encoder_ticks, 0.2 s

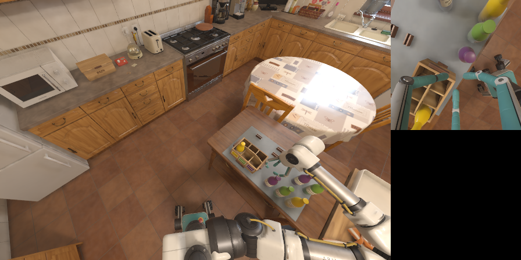R joints 52 121 -33 133 116 -87 -102, 309 -497 207, 1 1 -100, -56 83 0, 37, tips 0 -25 199, 21 12 200, -22 12 199. Torso joints 268. Base. Camera 138 -19 980, 54 -6 -84, -13 -99 -1
2642,3420,1673,3563,3373,1054,892,37,0,-25,199,21,12,200,-22,12,199,268,0,0,2048

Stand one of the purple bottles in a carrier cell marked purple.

2709,3505,1571,3581,3378,1080,809,37,0,-24,199,21,12,199,-22,12,199,268,0,0,2048
